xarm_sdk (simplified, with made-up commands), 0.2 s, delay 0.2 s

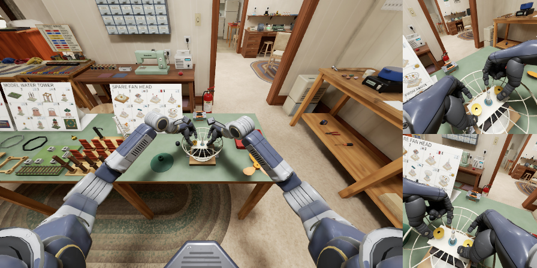R 568 -43 111, 0 43 -91, 100 1 0, 24, tips 21 16 125, 15 68 125, 6 44 74, -10 40 66, -21 39 60. L 569 33 111, -12 -40 -91, -96 28 1, 24, tips 9 -16 125, 15 -68 125, 7 -43 75, -10 -40 66, -22 -39 59. Base. Head 0 45. Camera 105 -6 609, 71 0 -70, 0 -100 0
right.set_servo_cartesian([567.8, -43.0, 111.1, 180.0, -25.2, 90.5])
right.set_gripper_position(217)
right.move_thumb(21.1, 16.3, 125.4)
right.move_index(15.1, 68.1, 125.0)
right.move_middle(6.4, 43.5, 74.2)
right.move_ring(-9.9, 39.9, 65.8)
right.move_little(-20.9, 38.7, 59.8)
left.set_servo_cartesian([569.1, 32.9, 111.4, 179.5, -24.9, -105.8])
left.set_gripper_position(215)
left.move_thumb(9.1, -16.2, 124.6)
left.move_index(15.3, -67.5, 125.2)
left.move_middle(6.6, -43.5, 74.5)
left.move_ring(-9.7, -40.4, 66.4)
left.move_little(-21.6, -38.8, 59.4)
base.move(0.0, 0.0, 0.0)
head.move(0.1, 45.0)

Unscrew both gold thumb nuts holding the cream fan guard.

right.set_servo_cartesian([571.7, -49.5, 111.6, 179.7, -25.1, 90.3])
right.set_gripper_position(84)
right.move_thumb(10.9, 30.1, 122.4)
right.move_index(14.8, 69.0, 125.1)
right.move_middle(6.3, 43.6, 73.4)
right.move_ring(-9.9, 39.9, 65.2)
right.move_little(-20.6, 38.9, 59.1)
left.set_servo_cartesian([568.9, 27.2, 110.2, 179.7, -25.0, -106.6])
left.set_gripper_position(90)
left.move_thumb(19.0, -30.0, 123.6)
left.move_index(15.2, -68.9, 125.7)
left.move_middle(6.5, -43.5, 74.6)
left.move_ring(-9.7, -40.4, 66.6)
left.move_little(-21.4, -38.8, 59.4)
base.move(0.2, -0.1, -0.1)
head.move(0.0, 45.0)
